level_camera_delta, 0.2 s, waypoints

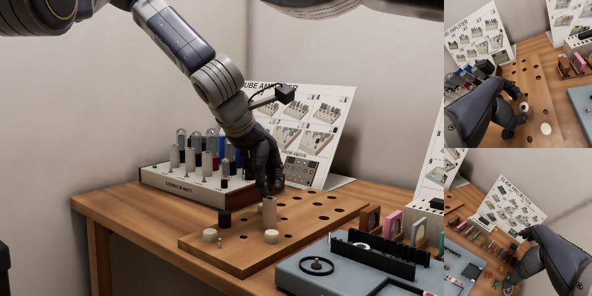R 402 11 485, 0 100 0, 69 0 72, 96, tips 15 -12 123, 21 106 124, 4 106 125, -13 107 122, -28 104 102. L 89 242 750, 16 98 -11, -43 -3 -90, 34, tips 15 -23 124, 24 -72 125, 6 -72 125, -10 -40 66, -22 -39 59. Base. Camera 342, 0 22 98, 100 0 0

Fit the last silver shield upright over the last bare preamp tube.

R500500500500500500500 L502501499506496510493t500501500i500499500m500500501r500500501l501500500 B500500500
